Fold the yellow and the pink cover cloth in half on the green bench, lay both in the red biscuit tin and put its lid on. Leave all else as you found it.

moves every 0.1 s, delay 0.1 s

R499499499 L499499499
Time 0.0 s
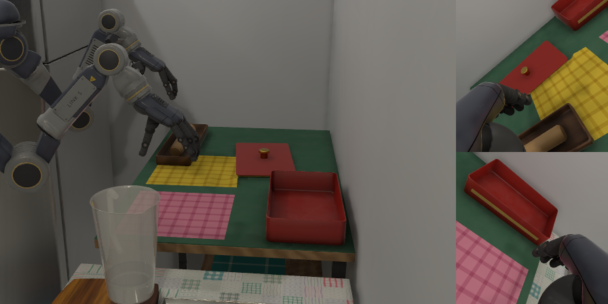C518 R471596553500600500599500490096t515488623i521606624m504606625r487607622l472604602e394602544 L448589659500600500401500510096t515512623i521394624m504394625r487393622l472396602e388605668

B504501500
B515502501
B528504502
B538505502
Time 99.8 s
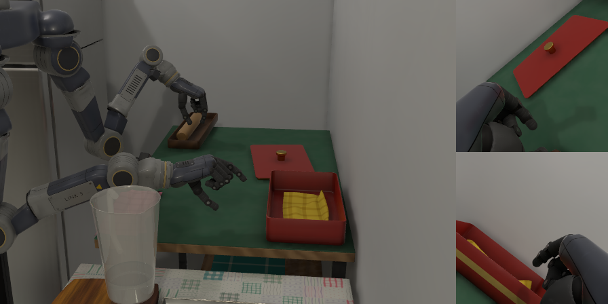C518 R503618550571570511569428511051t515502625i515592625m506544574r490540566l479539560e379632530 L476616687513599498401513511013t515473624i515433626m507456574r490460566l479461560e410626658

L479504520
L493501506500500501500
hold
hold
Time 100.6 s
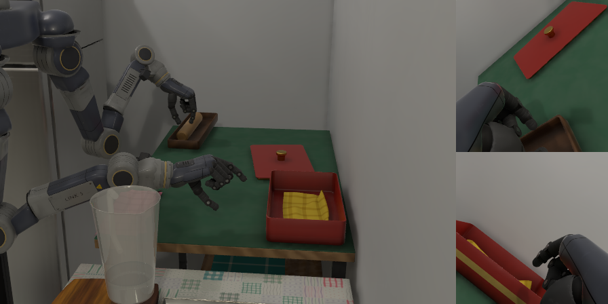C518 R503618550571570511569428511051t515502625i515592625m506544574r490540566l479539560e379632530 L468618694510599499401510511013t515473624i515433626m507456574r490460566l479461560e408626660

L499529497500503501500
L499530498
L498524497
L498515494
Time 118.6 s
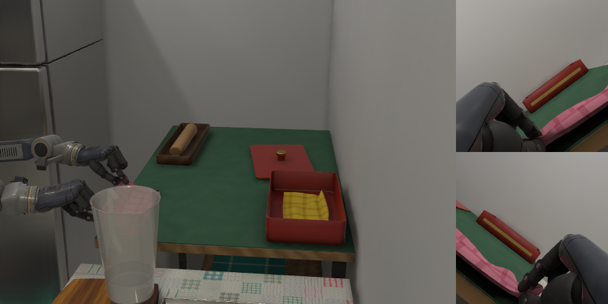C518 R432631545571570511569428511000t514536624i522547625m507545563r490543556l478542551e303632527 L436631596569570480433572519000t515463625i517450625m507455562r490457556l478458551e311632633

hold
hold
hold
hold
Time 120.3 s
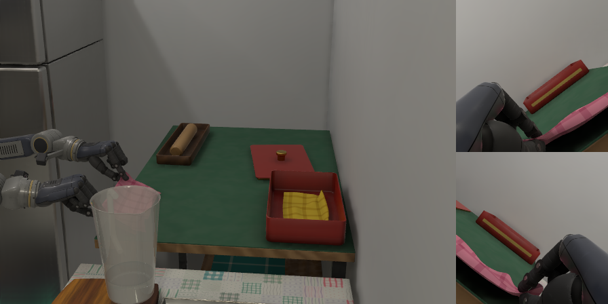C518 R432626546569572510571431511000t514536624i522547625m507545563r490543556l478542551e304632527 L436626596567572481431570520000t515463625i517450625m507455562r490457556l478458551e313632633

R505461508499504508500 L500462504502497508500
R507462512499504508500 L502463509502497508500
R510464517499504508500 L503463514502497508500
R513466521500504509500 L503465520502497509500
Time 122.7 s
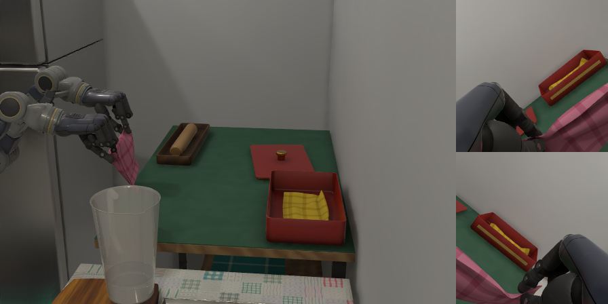C518 R439600557552585502585448504000t513537624i522547625m507545563r490543556l478542551e338623533 L438600607551585490417552517000t515462625i517449625m507455562r490457556l478458551e340627635

hold
hold
hold
hold
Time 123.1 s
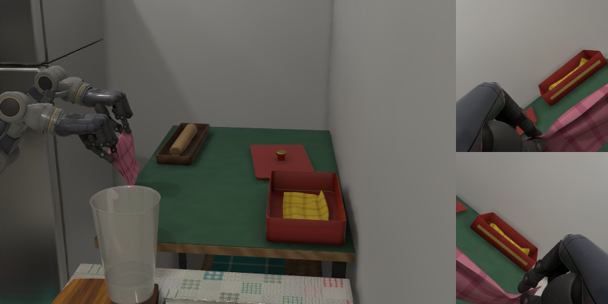C518 R439600557552585502585448504000t513537624i522547625m507545563r490543556l478542551e338623533 L438600607551585490417552517000t515462625i517449625m507455562r490457556l478458551e340627635

hold
hold
hold
B503501499
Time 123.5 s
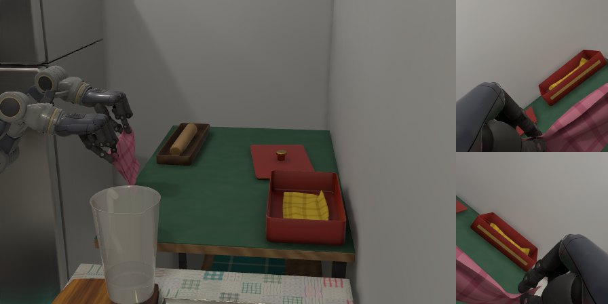C518 R439600557552585502585448504000t513537624i522547625m507545563r490543556l478542551e338623533 L438600607551585490417552517000t515462625i517449625m507455562r490457556l478458551e340627635

B510502498
B518503496
B527505494
B535506493
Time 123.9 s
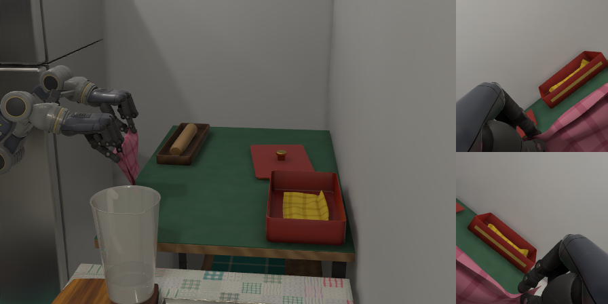C518 R444599556552585502585448504000t513537624i522547624m507545563r490543556l478542551e341623533 L443600606551585489417553518000t515462625i517449625m507455562r490457556l478458551e344627635

B541507491
B547508490
B551510489
B554510488
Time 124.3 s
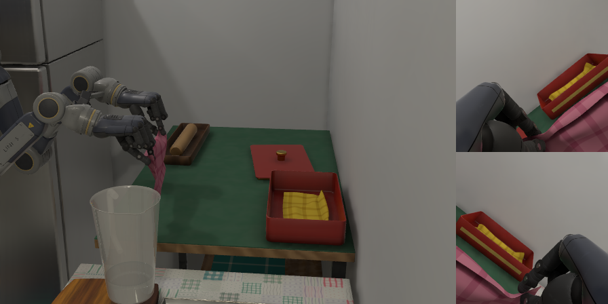C518 R463600553552585500585448501000t513536624i522547624m507545563r490543556l478542551e358623533 L463600603551585488417552520000t515462625i517450625m507455562r490457556l478458551e364627634

B556510488
B557510488
B555510488
B553509489
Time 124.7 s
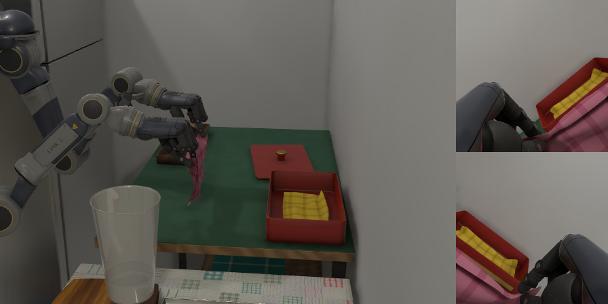C518 R487600549552585498585448498000t513536624i522546624m507545563r490543556l478542551e381623532 L489600598550585486418552523000t515463625i517450625m507455562r490457556l478458551e391627634

B550508489
B545508490
B538507492
B531506494
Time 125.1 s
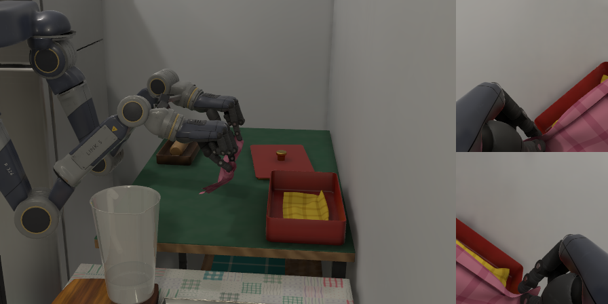C518 R508600544552585497585448495000t513536624i522546624m507545563r490543556l478542551e402623531 L512600594550585484419552526000t515463625i517450625m507455562r490457556l478458551e415627632

B523504495
B514503496
B506501498
hold
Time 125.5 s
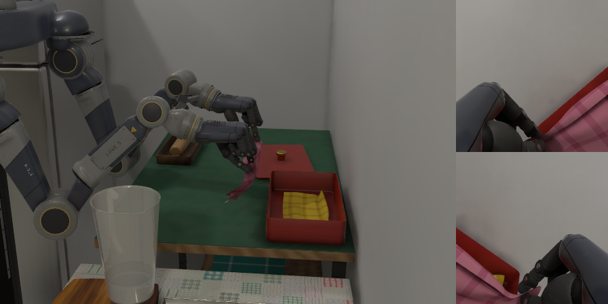C518 R516600542552585496585448494000t513536624i522546624m507545563r490543556l478542551e412623530 L521600591549585483419552527000t515463625i517450625m507455562r490457556l478458551e426627631

hold
hold
hold
hold
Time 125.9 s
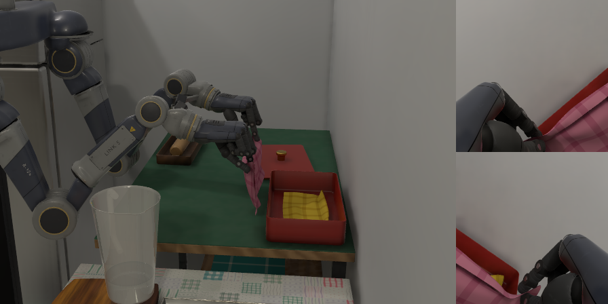C518 R516600542552585496585448494000t513536624i522546624m507545563r490543556l478542551e412623530 L520600591550585483419553527000t515463625i517450625m507455562r490457556l478458551e427627631

hold
R498499500
hold
hold
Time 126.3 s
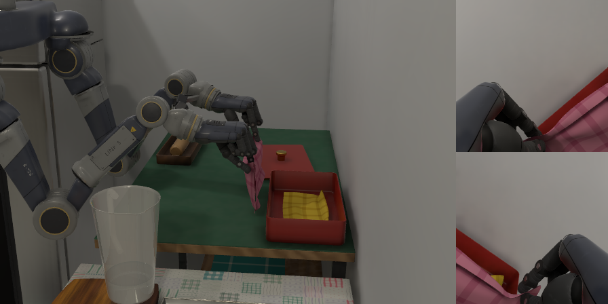C518 R516600542552585496585448494000t513536624i522546624m507545563r490543556l478542551e412623530 L520600591550585483419552527000t515463625i517450625m507455562r490457556l478458551e427627631

hold
hold
hold
hold
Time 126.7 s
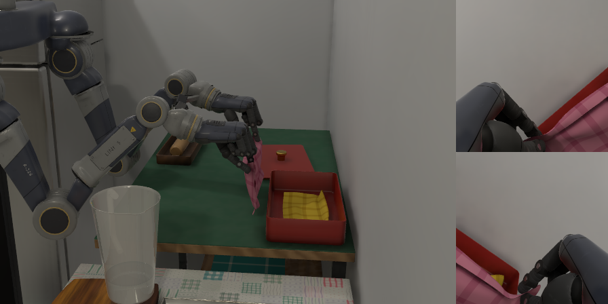C518 R516600542552585496585448494000t513536624i522546624m507545563r490543556l478542551e412623530 L520600591550585483419552527000t515463625i517450625m507455562r490457556l478458551e427627631

hold
hold
hold
R506513498500502501500 L506513499500502501500
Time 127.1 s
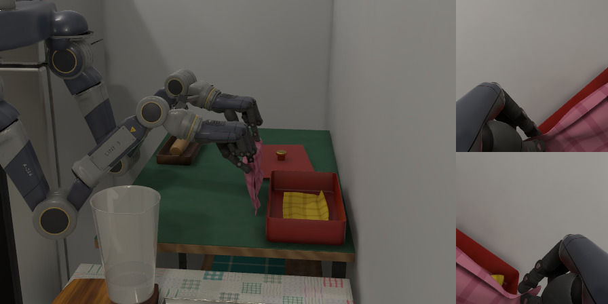C518 R516600542552585496585448494000t513536624i522546624m507545563r490543556l478542551e412623530 L520600591550585483419552527000t515463625i517450625m507455562r490457556l478458551e427627631

R515527497501503502500 L515527497501503502500
R522530497501504503500 L522529497501504503500
R527524496500505503500 L527524497501504503500
R531517497500505502500 L531518498501504502500
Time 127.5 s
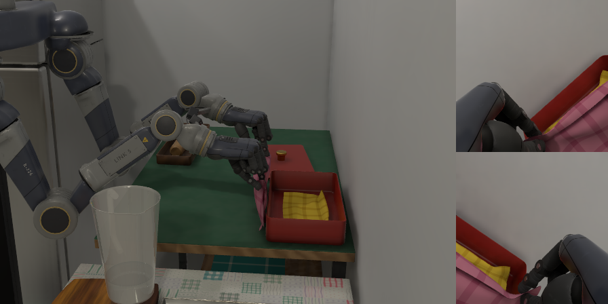C518 R524610541548587494587451489000t513536624i522546624m507545563r490543556l478542551e412623530 L528610590545587482419549532000t515463625i517450625m507455562r490457556l478458551e427627631

R533513497501505502500 L533514497501505502500
R533512497501504502500 L533512497501505502500
R533512496500504502500 L533511497501504502500
R531513496500503502500 L532512496501503502500
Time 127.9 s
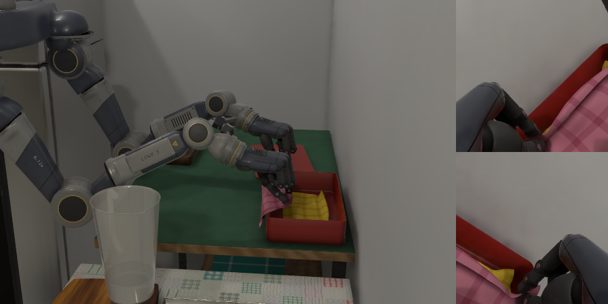C518 R538617539544589491588455483000t513536624i522546624m507545563r490543556l478542551e422617532 L543618589541589481419545538000t515463625i517450625m507455562r490457556l478458551e436622632

R529513497501502502500 L530514496501502502500
R525515497501501503500 L525515497501501502500
R521516497501501502500 L520516497501500502500
R516516497501501502500 L516516498502500502500
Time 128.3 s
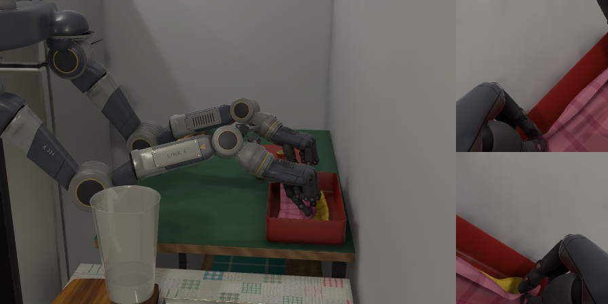C518 R551625538539591491589459480000t513536624i522546624m507545563r490543556l478542551e431609533 L556625588536591481419541541000t515463625i517450625m507455562r490457556l478458551e446615631

R512513498 L512513498
R506507499 L506507498
L500502499
R498499500500500500500 L498499500
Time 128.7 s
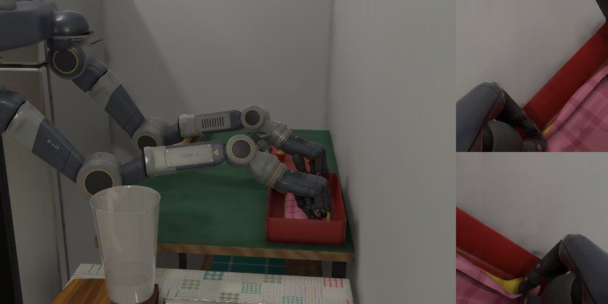C518 R556630538538592491590461479000t513536624i522546624m507545563r490543556l478542551e435604534 L561630587535592482418539542000t515463625i517450625m507455562r490457556l478458551e450612630

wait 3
R499499499
hold
hold
R499499499
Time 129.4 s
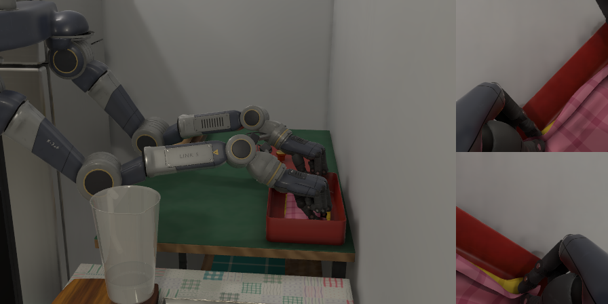C518 R556630538538592491590461479000t513536624i522546624m507545563r490543556l478542551e435604534 L560630587535592482418539542000t515463625i517450625m507455562r490457556l478458551e450612630

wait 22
R497498500t503510497i497491496m500500501r500500501 L498498500t501488496i502511496m500500501
R496497500t503502499i496501499m500499505r500499502l500500501 L497497500t501500499i500498500m500501505r500502504l501501502
R496497500t503492500i496514501m500499506r500498506l501498506 L496497500t500514500i498480501m500502508r500504505l501502506
R497497499t504489501i497519501m500498508r500497507l501498507 L497497500t500520499i498474500m500503509r500502509l501502507
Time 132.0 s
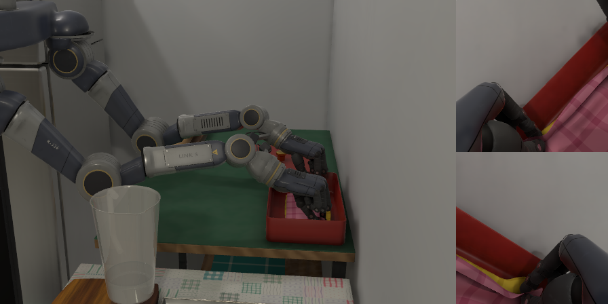C518 R555629538538592491590461479000t511536624i518547624m507545564r490542557l478542551e435604534 L560629587535592482418539542000t515463625i517450625m507455564r490457557l479459552e449612630

R497497499t503489501i497523500m500499507r500499507 L497497500t500519500i498475499m500500507
R497496500i498514500m500500502l500499503 L497496500t500510500i499487499l500500503
R497494500t500498500i499505500m500500502r500500502 L497494500500500501500r500500502
R496491500500499501500m500501502r500500501 L496490500501500502500l500500501
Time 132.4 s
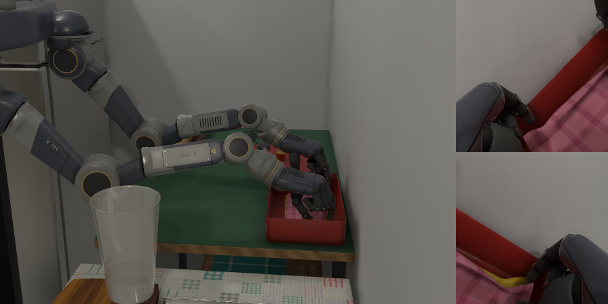C518 R554628538538592491590461479016t515525625i515569625m507543573r490540565l479540558e435605534 L559628588535592482418539542028t515483625i515423625m507457574r490460565l479461559e449613631

R495486500501500503500r500500501l500500501 L495484500502500503500
R494480500501500504500 L493479499502500504500
R492473501501500505500 L490472500503500505500
R488470501501500506500 L488469500503500505500
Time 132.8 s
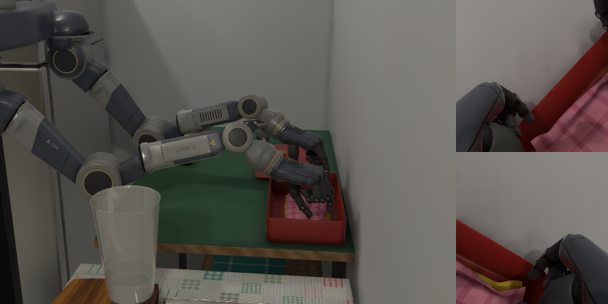C518 R553623538534594492591465479017t515524624i515570625m507544574r490540566l479539560e436604534 L557622588531594484416535542029t515483625i515423625m507456574r490460566l479461560e451611630

R477472503501499506500 L491479500
R467477504501498506500
R460483505500497505500 L499499500
R457487506499496504500
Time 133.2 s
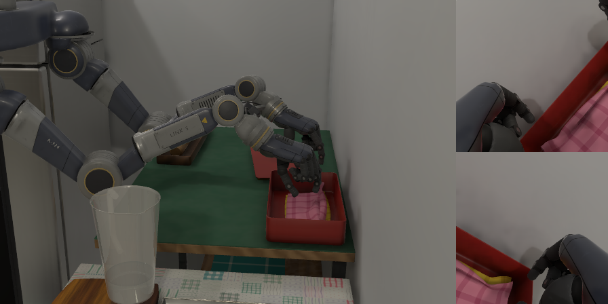C518 R543611539526596494594473480017t515525624i515569625m507544574r490540566l479539560e435604534 L554614588527595487415530543029t515483625i515423625m507456574r490460566l479461560e454608630

R455491507499495504500
R454493507499494504500
R453495508498494503500
R452496508497494503500
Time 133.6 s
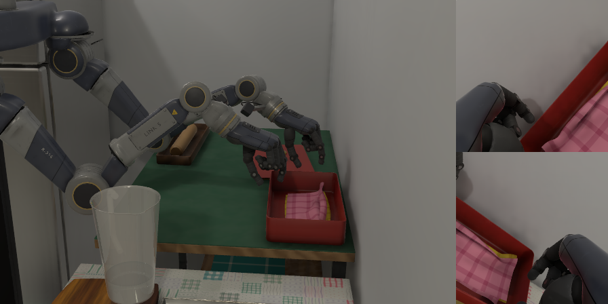C518 R524606542522597494597477488017t515525624i515569625m507544574r490540566l479539560e428612534 L554614588526596487415530543029t515483625i515423625m507456574r490460566l479461560e454608630

R451497508497493502500
R451498509498492502500
R450499509498492502500
R453499508497493501500
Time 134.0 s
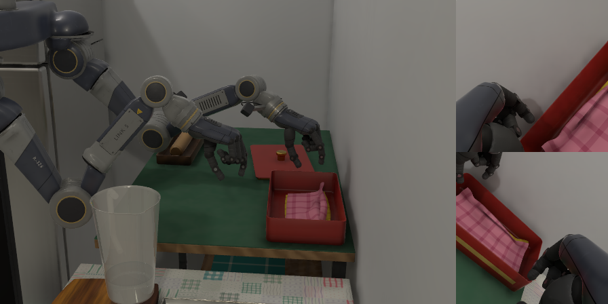C518 R502605545521598493598479499017t515525624i515569625m507544574r490540566l479539560e419619534 L554614588526595487415530543029t515483625i515423625m507456574r490460566l479461560e454608630

R471500505498496501500
R490500502
hold
hold
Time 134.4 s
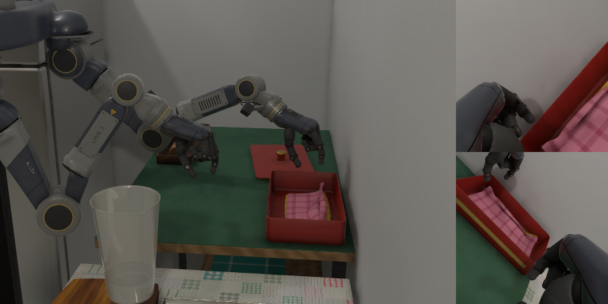C518 R490605547521597491598480506017t515525624i515569625m507544574r490540566l479539560e413623533 L554614588527595487415530543029t515483625i515423625m507456574r490460566l479461560e454608630

L498504500500494500500t500495500i500505500
L497510499499488499500t500487500i500512500
L497513499499488498500t500487500i500513500
R499500499 L498512499499490497500t500488500i501513500
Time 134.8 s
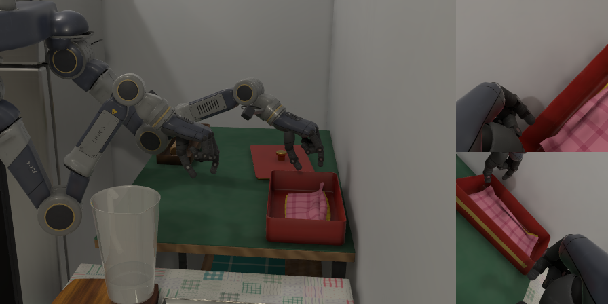C518 R490605547520598491598480506017t515525624i515569625m507544574r490540566l479539560e413623533 L554616588528595488411530535022t515479625i515428626m507456574r490460566l479461560e452610629

L499512499500492497500t500498499i500504499
L499513500500494497500t500494498i501507498m500500499r500500498l500500499
L500513500499495497500t500496500i500504500m499500500r499500500l500501500
L502512499499496498500t500498501i500502501
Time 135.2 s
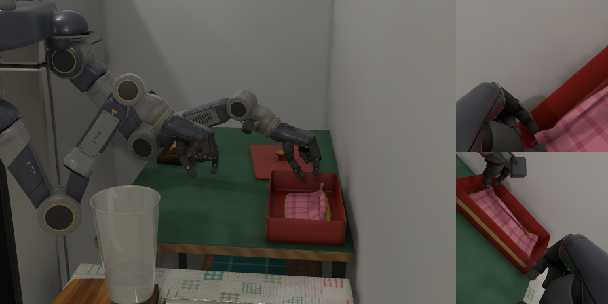C518 R490605547520598491598480506017t515525624i515569625m507544574r490540566l479539560e413623533 L554622588533594491409534524006t515469624i516439625m507456574r490460566l479461559e447614627

L504511499500497498500t500498501i500501501m500500501r500500501l500500501
L506512499500497498500t500497499i500503499
L508511499500498498500t501492498i502508498m500500498r500500498l500499498
L509510499500499498500t500499500i500501500m500501500r500499500l501500500
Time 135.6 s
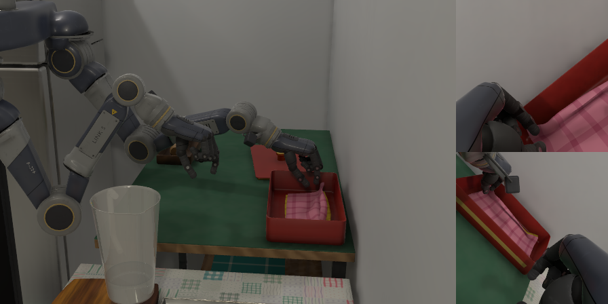C518 R490605547520598491598480506017t515525624i515569625m507544574r490540566l479539560e413623533 L556628588536593492409537518000t515465625i516442625m506456574r490460566l479461560e446615626

L510509499499500498500i500498501m500500501r500500501
L512507499499500498500i499496501m500500501r500500501l500500501
L512506499
L510506499500500499500
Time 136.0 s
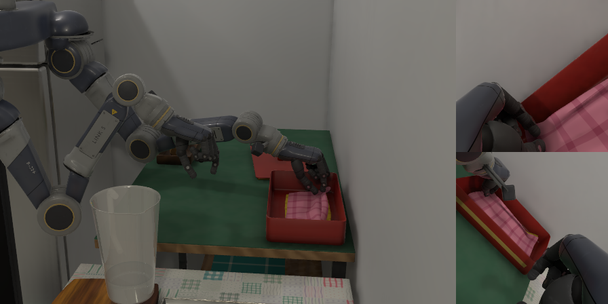C518 R490605547520598491598480506017t515525624i515569625m507544574r490540566l479539560e413623533 L561632587539592492410540517000t515463624i516443625m506456575r490460566l479461560e447614625

L507501499
L503495500
L499488500500500501500
L496480501501500502500
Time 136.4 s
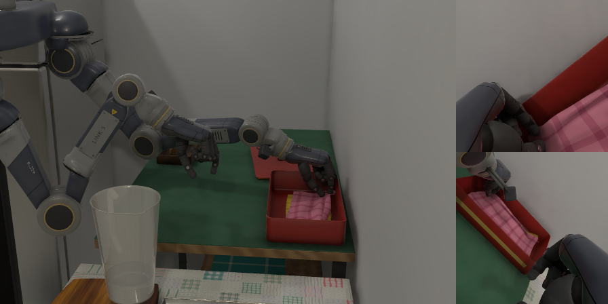C518 R490605547520598491598480506017t515525624i515569625m507544574r490540566l479539560e413623533 L565633587539592492410540517000t515464625i516443625m506456574r490460566l478461560e450612625

L493473501501500503500
L491470501501500504500
L489467502501500506500
L488466502501500507500
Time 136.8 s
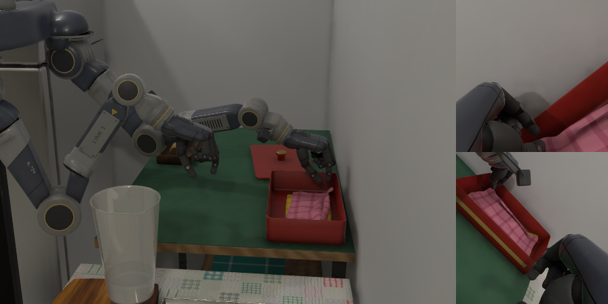C518 R490605547520598491598480506017t515525624i515569625m507544574r490540566l479539560e413623533 L562623587535593493408536518000t515464625i516443625m506456574r490460566l478461560e452609625

L492478502501500505500
L497492500
L499499500
hold
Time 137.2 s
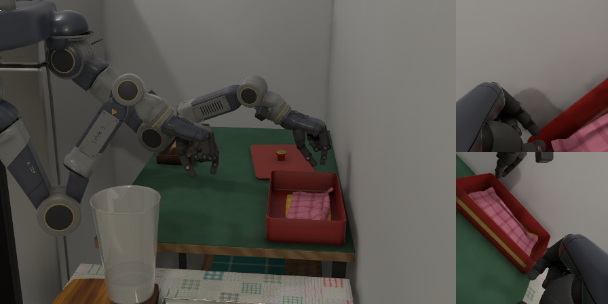C518 R490605547520598491598480506017t515525624i515569625m507544574r490540566l479539560e413623533 L559614588529596494406529518000t515464625i516443625m506456574r490460566l478461560e455606624

L498499503t500504500i499496500
L493496521501497503500t500513500i499488500
L487494541501493507500t500520500i499480500e501501516
L485494551501492508500t500518500i500482500
